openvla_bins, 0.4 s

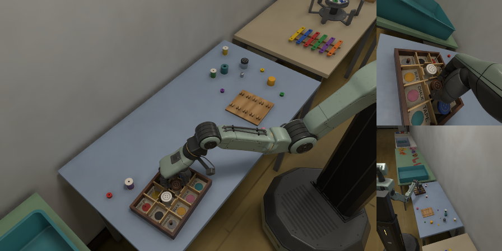R -47 212 1079, 4 64 77, -98 16 -8, 20, tips 20 28 149, 20 80 150, 8 54 75, -13 52 68. Base. Camera 1025, -4 -64 -77

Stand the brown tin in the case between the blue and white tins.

128 128 128 128 128 128 49 127 119 129 127 137 130 128 128 128 128 128 128 128 128 128
